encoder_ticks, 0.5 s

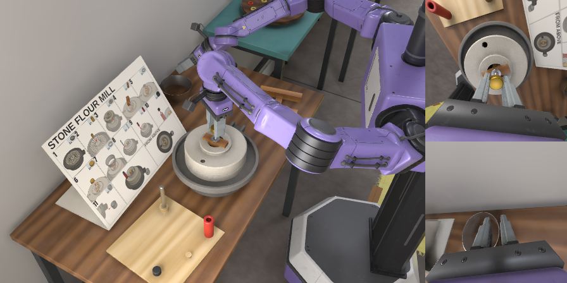R joints 93 41 70 78 46 38 62, 742 -222 72, 76 12 -64, -5 -97 -24, 22. L joints 120 37 66 91 82 103 57, 534 167 186, 0 0 -100, 65 -76 0, 29. Torso joints 622. Camera 358 1040 1065, 14 -67 -72, -98 -21 0
3108,2510,2848,2938,2577,2484,2751,22,3415,2466,2797,3083,2980,3216,2696,29,622

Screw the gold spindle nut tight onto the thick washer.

3107,2510,2848,2937,2577,2483,2750,22,3391,2470,2793,3091,2973,3187,2713,0,622
